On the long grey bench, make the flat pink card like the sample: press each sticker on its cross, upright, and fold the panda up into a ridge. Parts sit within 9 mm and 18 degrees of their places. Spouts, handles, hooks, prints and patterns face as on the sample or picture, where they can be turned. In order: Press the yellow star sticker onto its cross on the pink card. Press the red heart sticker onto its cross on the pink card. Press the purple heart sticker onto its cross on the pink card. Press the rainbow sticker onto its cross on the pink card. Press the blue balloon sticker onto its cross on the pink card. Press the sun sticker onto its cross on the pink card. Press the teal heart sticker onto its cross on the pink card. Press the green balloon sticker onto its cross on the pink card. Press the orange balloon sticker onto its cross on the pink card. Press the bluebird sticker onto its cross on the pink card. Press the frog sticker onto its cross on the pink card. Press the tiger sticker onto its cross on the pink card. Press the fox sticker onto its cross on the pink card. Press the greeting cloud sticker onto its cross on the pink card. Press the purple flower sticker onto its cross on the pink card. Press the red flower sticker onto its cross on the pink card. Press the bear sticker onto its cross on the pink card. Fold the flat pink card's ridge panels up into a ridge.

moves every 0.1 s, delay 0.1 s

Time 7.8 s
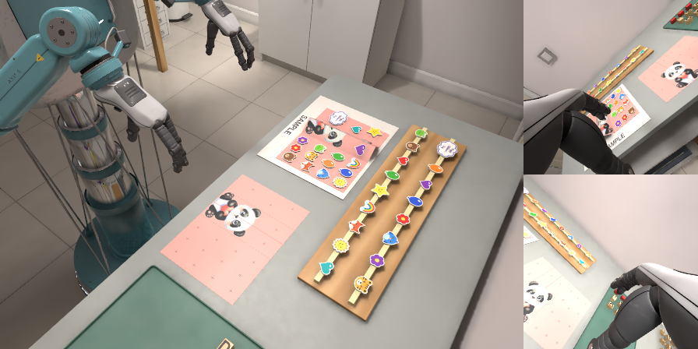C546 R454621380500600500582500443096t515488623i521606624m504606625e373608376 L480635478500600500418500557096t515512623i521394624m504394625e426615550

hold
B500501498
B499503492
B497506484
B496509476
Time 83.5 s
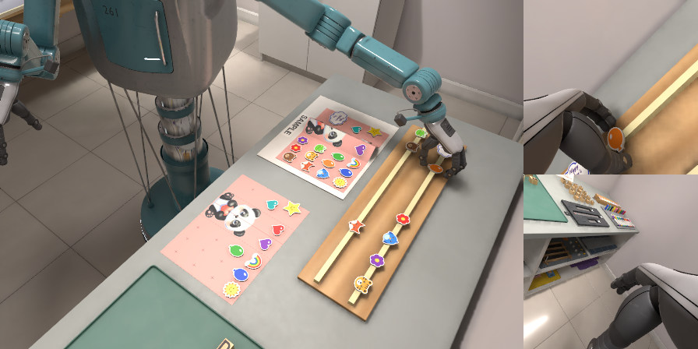C546 R366652418500600500467500405096t515488623i521606624m504606625e351647495 L613686431500600500423500563048t515484624i521421625m504421626e544625496

Lt500495500i500505500m500506500
Lt500496500i500506500m500506500
Lt500496500i500506500m500506500
Lt500496500i500505500m500506500
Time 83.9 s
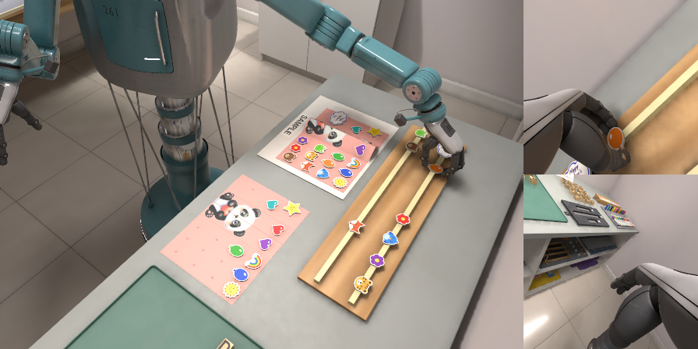C546 R366652418500600500467500405096t515488623i521606624m504606625e351647495 L613686431500600500423500563035t515479625i521428626m504430626e544625496

Lt500501500i500506500m500501500
Lt500497499i500503499m500502499
Lt500494499i500503499
hold
Lt500495499
L500499500
L500496500
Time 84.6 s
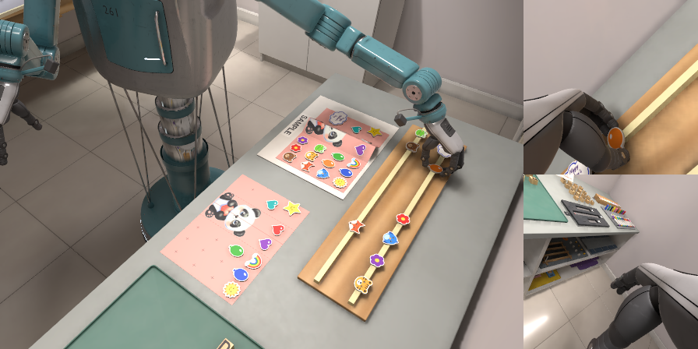C546 R366652418500600500467500405096t515488623i521606624m504606625e351647495 L613686431500600500423500563032t515478624i521430625m504431626e544625496

L500492500
L495486497
L486481493m501503499
L473480487t500495499
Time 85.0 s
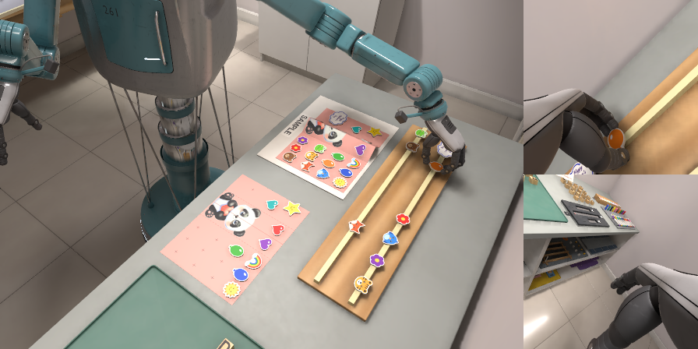C546 R366652418500600500467500405096t515488623i521606624m504606625e351647495 L613683430500600500423500563032t515478624i521431625m504431626e544624497

L458483480
L447489474
L441495471500501500500
L439499470
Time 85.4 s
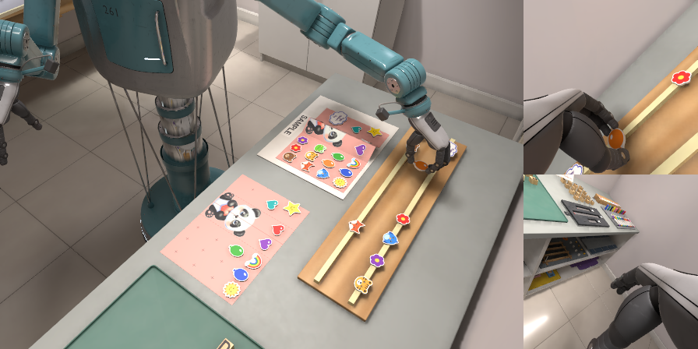C546 R366652418500600500467500405096t515488623i521606624m504606625e351647495 L596676422500600500423500563032t515478624i521431625m504431626e541627501

L439500470e490514490
L440500470
L440500471
L439500471
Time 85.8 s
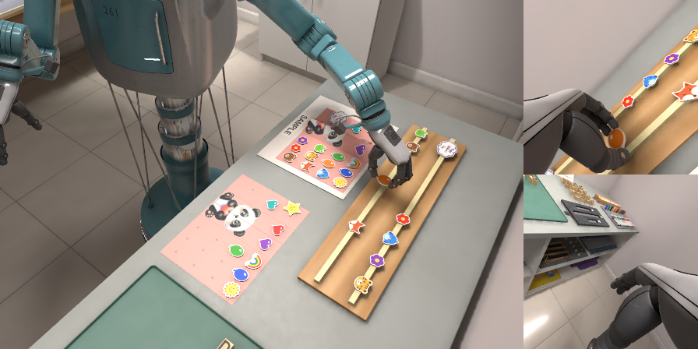C546 R366652418500600500467500405096t515488623i521606624m504606625e351647495 L570676410501600500423501564032t515478624i521431625m504431625e536634497

L439500470500501501500
L439501470
L440501471
L440500471500501500500
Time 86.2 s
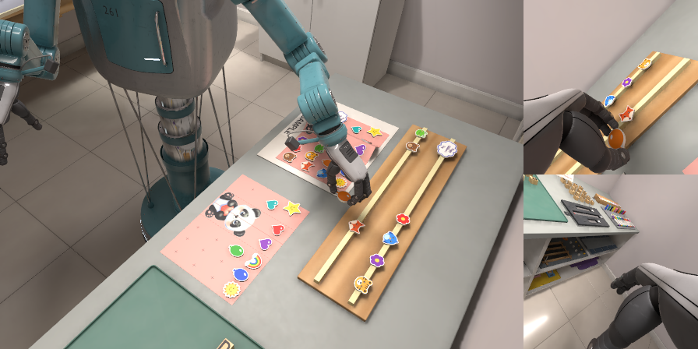C546 R366652418500600500467500405096t515488623i521606624m504606625e351647495 L544676398500600500423500564032t515478624i521431625m504431625e529641486

L439500471
L439500471e474508461
L440500471
L440504470500501501500
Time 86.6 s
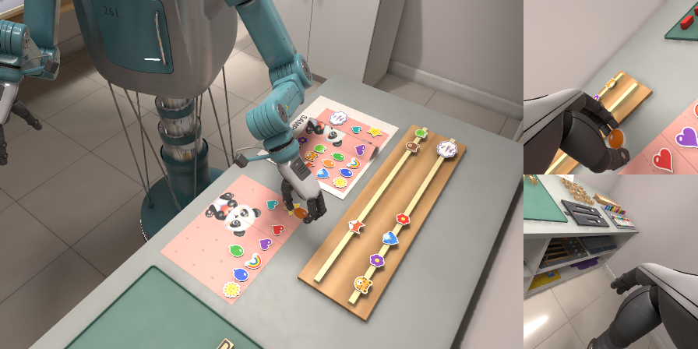C546 R366652418500600500467500405096t515488623i521606624m504606625e351647495 L518676385501600500424501565032t515478624i521431625m504431625e519646471

L439510470
L442519472500501500500
L447527475
L457528480
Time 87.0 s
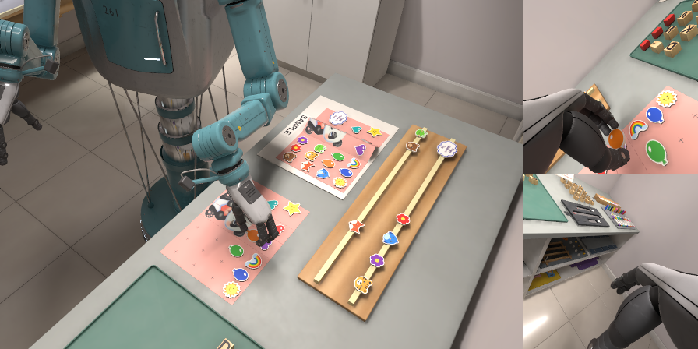C546 R366652418500600500467500405096t515488623i521606624m504606625e351647495 L493680373501600500424500565032t515478624i521431625m504431626e502648456

L470523486
L483515492t501495499m500503499
hold
L499502500
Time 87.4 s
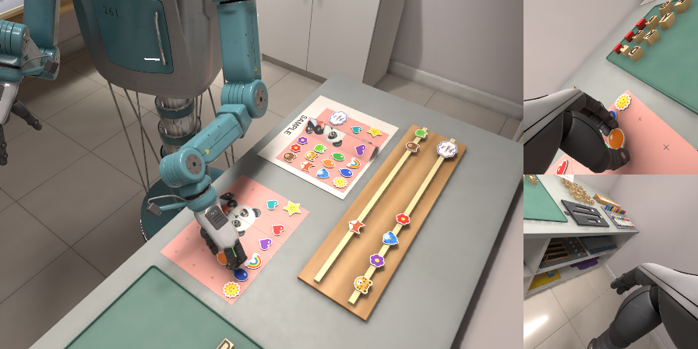C546 R366652418500600500467500405096t515488623i521606624m504606625e351647495 L479690367501600500424501566032t515478624i521431625m504431625e491647450

hold
hold
Lt500496500m500502500
L502500501t500499500i500501500m500501500
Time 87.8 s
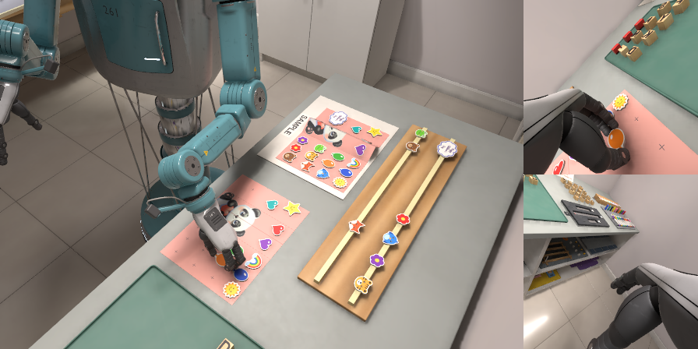C546 R366652418500600500467500405096t515488623i521606624m504606625e351647495 L479690367500600500425501566032t516478624i521431625m504432625e490647450

Lt500501500i500499500m500499500
Lt500501500i500498500
L499496500t500502500i500498500m500498500
L497493502t500502500i500497500m500497500
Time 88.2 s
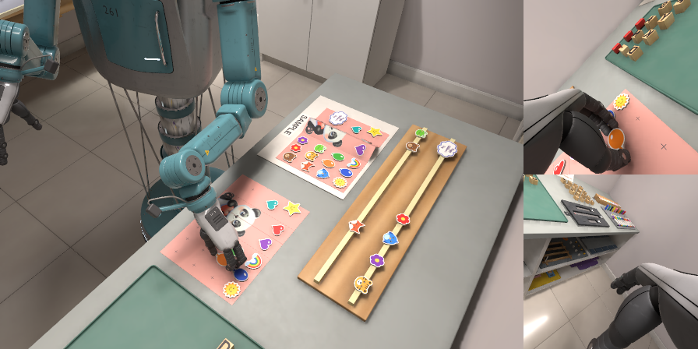C546 R366652418500600500467500405096t515488623i521606624m504606625e351647495 L479690367500600500425500566035t516479624i521429625m504430626e491647451

L490494508t500505500i500494500m500493500
L485498513t500504500m500493500
L488502510
L494505504t499501500
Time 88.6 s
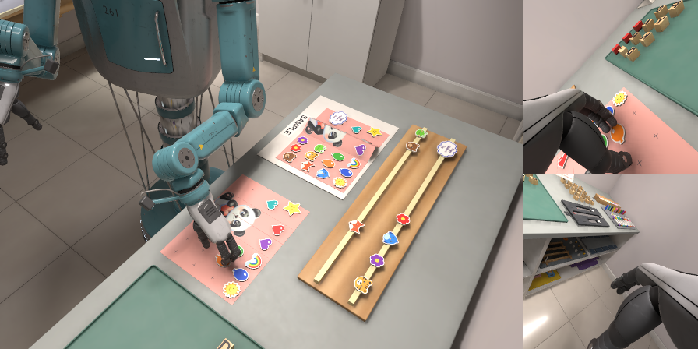C546 R366652418500600500467500405096t515488623i521606624m504606625e351647495 L475688370500600499425501566045t516484624i521424625m504424626e489648452

L499508501
L500507501
L500505501
hold
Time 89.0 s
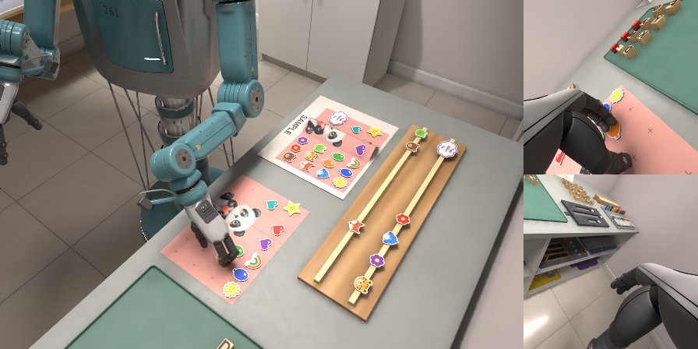C546 R366651418500600500467500405096t515488623i521606624m504606625e351647495 L474690371501600499425501566046t515484624i521423625m504423625e489648453

hold
L500497501t500498500i500501500m500501500
L502489501
L510476500t500499500e511497496
L521469501
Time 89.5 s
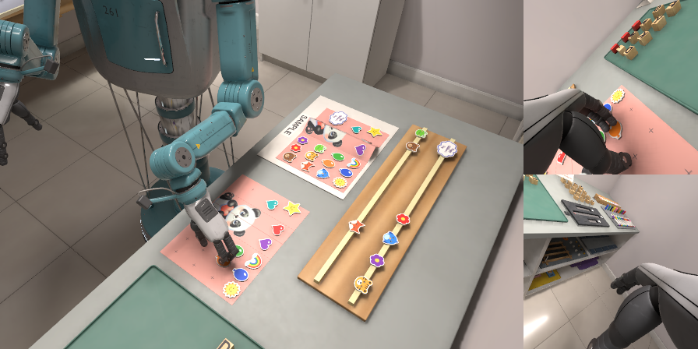C546 R366652418500600500467500405096t515488623i521606624m504606625e351647495 L475688371501600500425501566045t515483624i521424625m504423625e489649453

L536472502
L549480503
L558489503
L561496503
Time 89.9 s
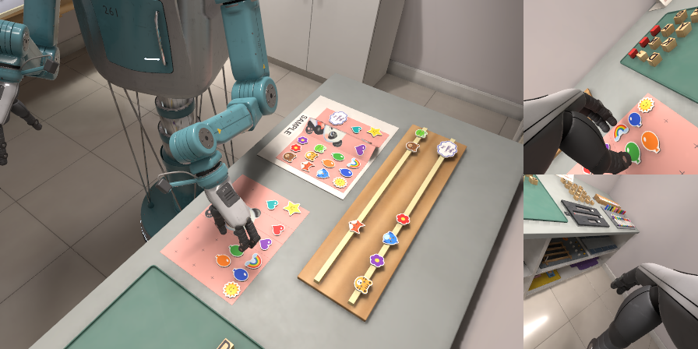C546 R366652418500600500467500405096t515488623i521606624m504606625e351647495 L489677372500600500425501566044t515483624i521424625m504424625e499647453

L562500503
L562500504e535491513
L563500504500499500500e534489512
L563500503
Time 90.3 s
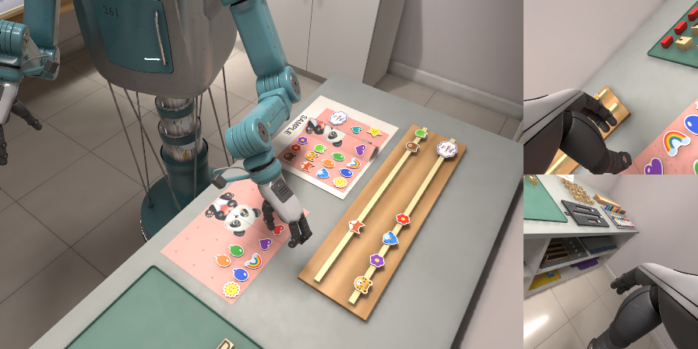C546 R366652418500600500467500405096t515488623i521606624m504606625e351647495 L515676373500600500425500566044t515483624i521424625m504424625e514645459

L562500503
L562500504
L562503504
L561506504
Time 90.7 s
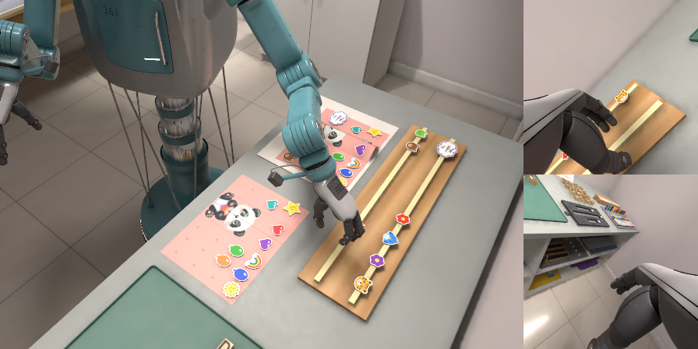C546 R366652418500600500467500405096t515488623i521606624m504606625e351647495 L541676374500600500424500565044t515483624i521424625m504424625e526639463

L556509503
L549511503500499500500
L536510503
L524507501
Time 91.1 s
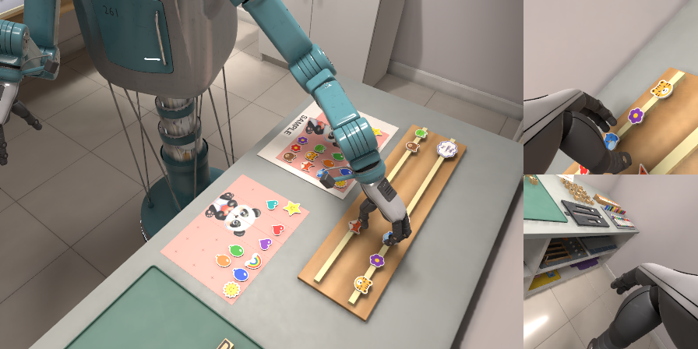C546 R366652418500600500467500405096t515488623i521606624m504606625e351647495 L565680376499600500424499565044t515483624i521424625m504424625e532634463

L512504500
hold
L500500500500500499500
hold
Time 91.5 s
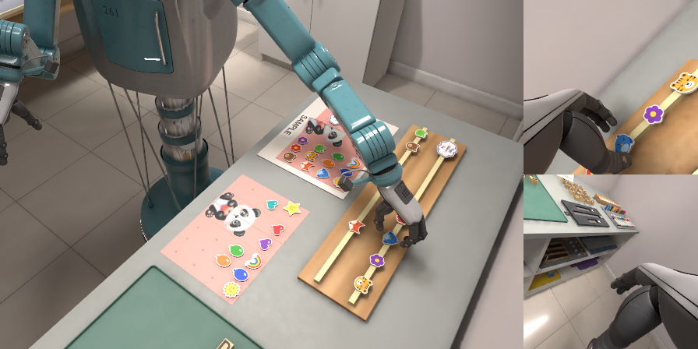C546 R366652418500600500467500405096t515488623i521606624m504606625e351647495 L572681376499600500424500565044t515483624i521424625m504424625e534633462

hold
L499506501
L500511501
L500513501
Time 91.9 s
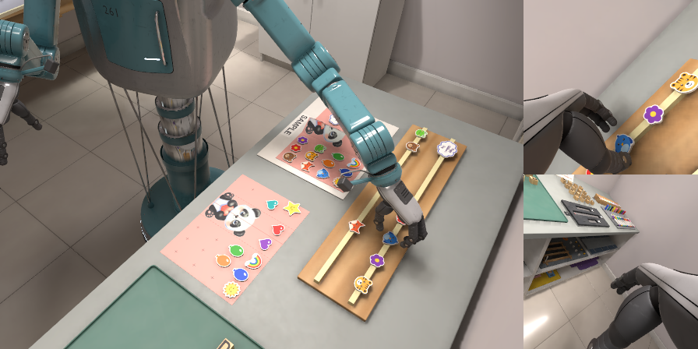C546 R366652418500600500467500405096t515488623i521606624m504606625e351647495 L572682376500600500424500565044t515483624i521424625m504424625e533633463

L500510500
L500506500
hold
hold
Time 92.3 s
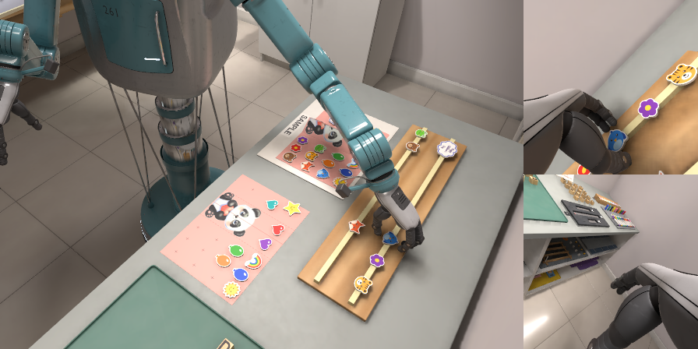C546 R366652418500600500467500405096t515488623i521606624m504606625e351647495 L572686376500600500424500565044t515483624i521424625m504424625e532634462

hold
Lt500495500i500505500m500505500
hold
Li500505500m500505500
Lt500496500i500505500m500505500
Lt500496500i500505500m500505500
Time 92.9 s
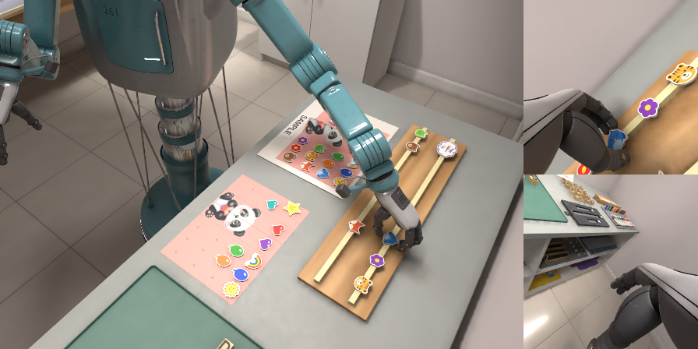C546 R366652418500600500467500405096t515488623i521606624m504606625e351647495 L572686376500600500424500565035t515479624i521429625m504428625e532634462

Lt500496500i500505500m500505500
Lt500496500i500505500m500505500
Lt500501500i500502500m500502500
Lt500496499m500501499
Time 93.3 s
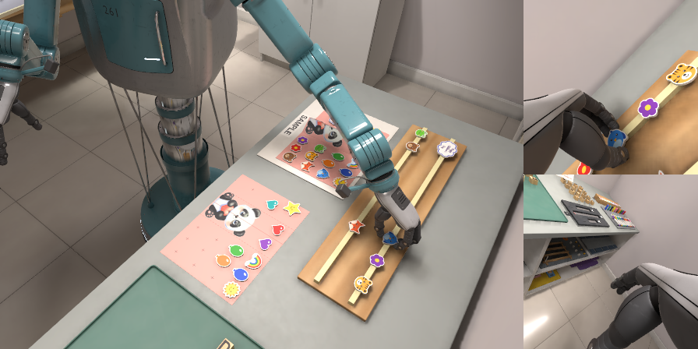C546 R366652418500600500467500405096t515488623i521606624m504606625e351647495 L572686376500600500424500565027t515476625i521434626m504434625e532634462

Lt500494499i499502499
Lt500493499i499504499m500502499
L500498500
L500496500i500504499
L500492500
L495487499
L486481497e503498502
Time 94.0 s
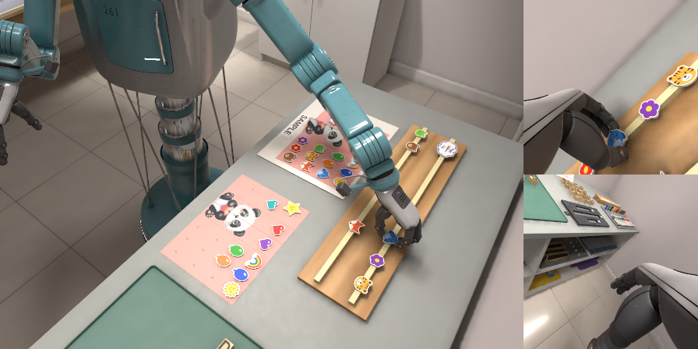C546 R366652418500600500467500405096t515488623i521606624m504606625e351647495 L572685376500600500424500565026t515475625i521434625m504434625e533634462

L472479494
L456483491
L445489488
L440496487
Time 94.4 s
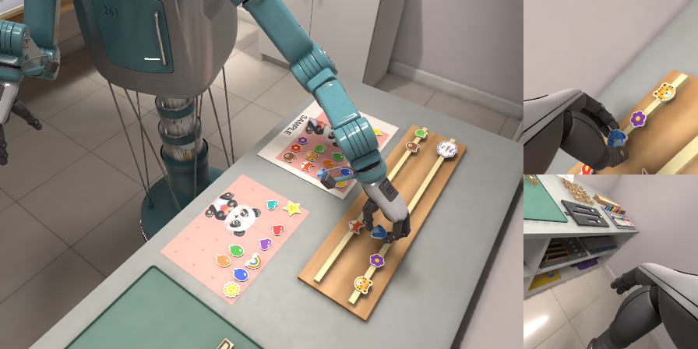C546 R366651418500600500467500405096t515488623i521606624m504606625e351647495 L561677374500600500424500565026t515475625i521434625m504434625e532635463

L438499487
L437500487
L437500486
L437500487
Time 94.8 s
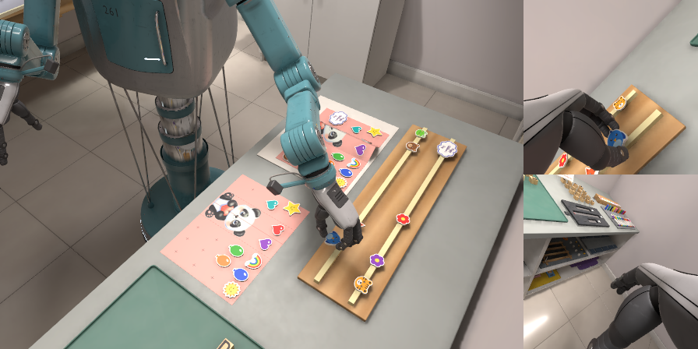C546 R366652418500600500467500405096t515488623i521606624m504606625e351647495 L535676369501600500424500565026t515475625i521434625m504434625e521640457

L438500487e469505481
L438500487e468503480
L438504487
L438511487
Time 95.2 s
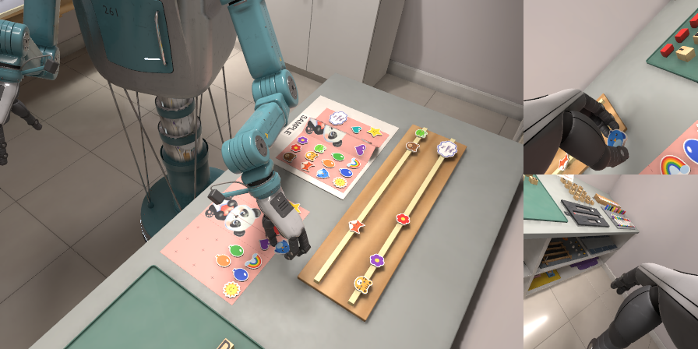C546 R366652418500600500467500405096t515488623i521606624m504606625e351647495 L508676363501600500424500565026t515475625i521434625m504434625e508642449

L441519488
L446527489
L456528491
L469523494
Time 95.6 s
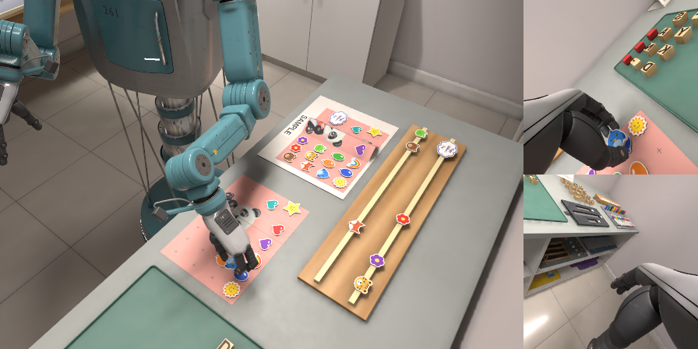C546 R366652418500600500467500405096t515488623i521606624m504606625e351647495 L483683358501600500424500564026t515475625i521434625m504434625e491643443

L483515497
L493507499
hold
hold
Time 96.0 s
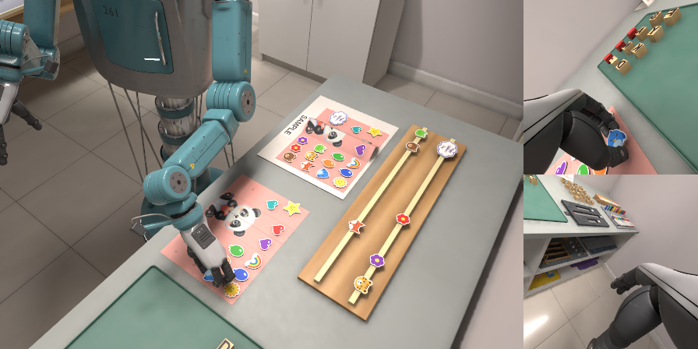C546 R366652418500600500467500405096t515488623i521606624m504606625e351647495 L474690357501600500424500565026t515475625i521434625m504434625e483642441

hold
Lt500497500i500502500m500501500
Lt500499500i500500501m500501500
Lt500501500i500499500m500499500
L500499500t500502500i500498500m500498500
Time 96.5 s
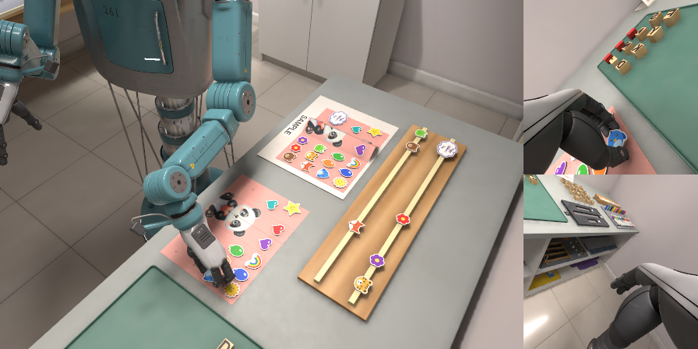C546 R366652418500600500467500405096t515488623i521606624m504606625e351647495 L474690357500600500424500565027t515476625i521434626m504433625e484642441

L500496500t500502500i500498500m500497500
L498493502t500503500i500497500m500497500
L492494506t500504500i500494500m500495500e504501501
L487498510e506501502
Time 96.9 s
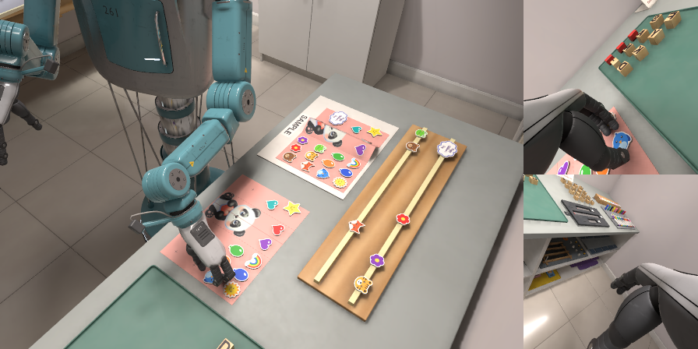C546 R366652418500600500467500405096t515488623i521606624m504606625e351647495 L473688357500600500424500565033t515478625i521431626m504430625e484642441

L490503509m500497500e504501502
L495506505
L499507502
L499507500
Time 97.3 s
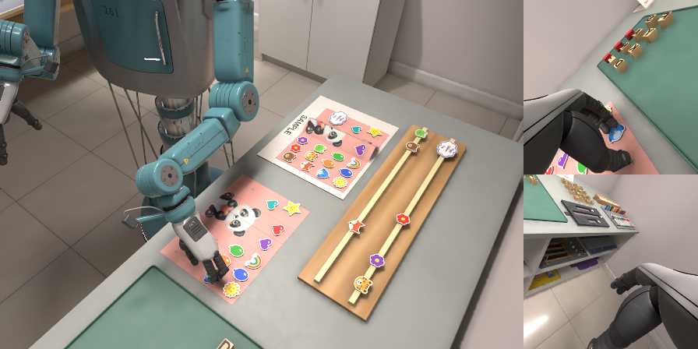C546 R366652418500600500467500405096t515488623i521606624m504606625e351647495 L470689360500600500424500565039t515481625i521426626m504426625e485642442

Lt500499500
Li500499500
hold
L500505501i500498500
hold
L500501501t500502500i500497500m501498500
L500494501i500496500m501497500
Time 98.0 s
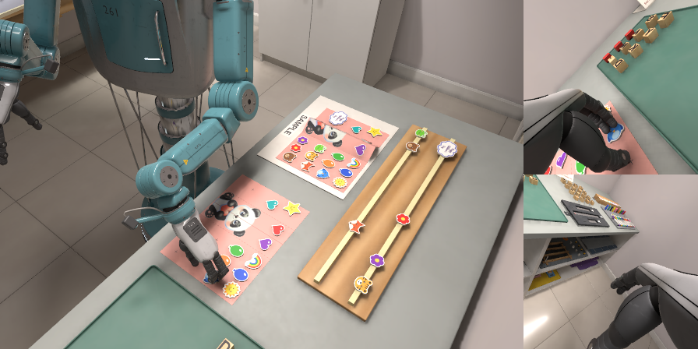C546 R366652419500600500467500405096t515488623i521606624m504606625e351647495 L470690360501600499424501564039t515480625i521427625m504426625e485642442

L505482502
L514471506i500499500m500499500
L528470514i500501500m499501500
L544476521
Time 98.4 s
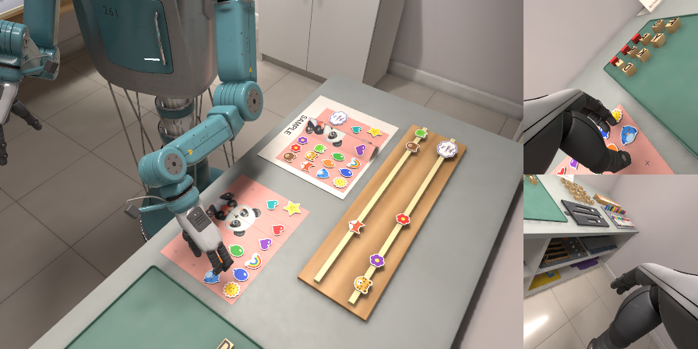C546 R366652418500600500467500405096t515488623i521606624m504606625e351647495 L474681362500600500424500565043t515482625i521423625m505424625e488643442

L555485527
L559493530500499500500
L560498531e547501535
L560500531
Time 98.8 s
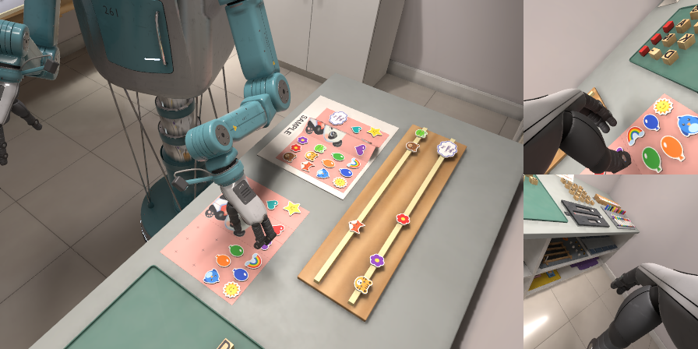C546 R366652418500600500467500405096t515488623i521606624m504606625e351647495 L497676374500600499423500564042t515482625i521424625m504425625e505646453

L560500532
L559500534
L558500535
L558500535
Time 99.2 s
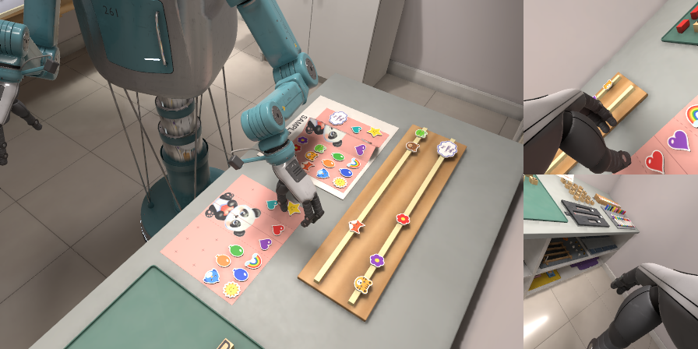C546 R366652418500600500467500405096t515488623i521606624m504606625e351647495 L522676387500600500423500564042t515482625i521424625m504425625e523643470

L557501536
L556501538
L555500540e515482544
L554500540e512481542
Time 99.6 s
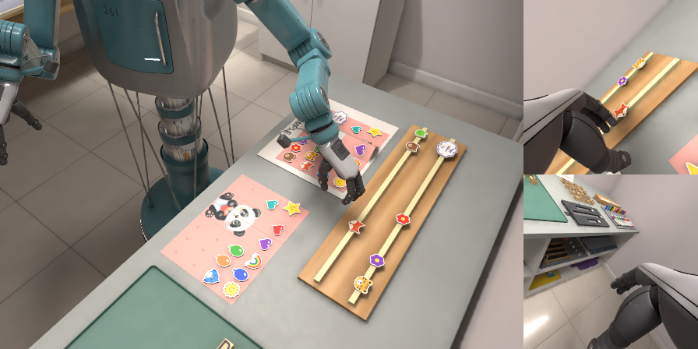C546 R366652418500600500467500405096t515488623i521606624m504606625e351647495 L546676403500600500423500564042t515482625i521424625m504425625e533638490

L553500541e507482540
L552501543e504482537
L552500544500499500500
L551500545
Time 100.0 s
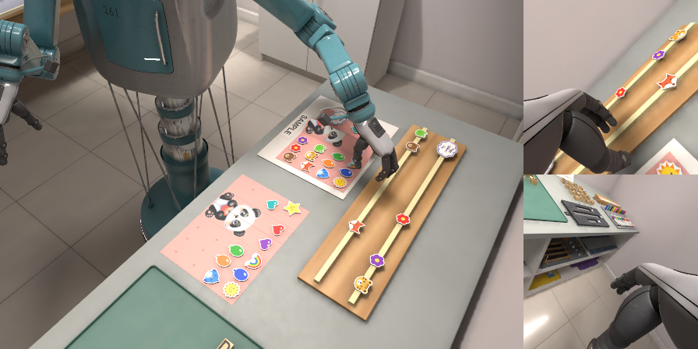C546 R366652418500600500467500405096t515488623i521606624m504606625e351647495 L569676421500600500423500564042t515482625i521424625m504425625e537630507

L550501546
L549501547
L549501548501499499500e499487518
L548504548e498493511
